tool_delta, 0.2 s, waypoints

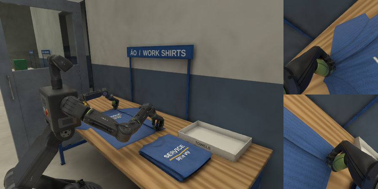R 100 602 1208, 0 100 1, 77 0 64, 1, tips 16 31 124, 22 47 125, 6 47 125, -12 46 122, -28 49 109. L -283 602 1681, 1 100 0, -76 1 -65, 0, tips 16 -31 124, 21 -47 124, 5 -45 125, -12 -47 122, -28 -49 109. Base. Camera 619, -1 26 96, 100 3 0

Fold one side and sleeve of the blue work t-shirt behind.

R499495487500500500499t504537483i496481490m499490494r500501500l500501500 L499504487500500500500t504465483i497520489m500509495r500499500l500499500 B500500500
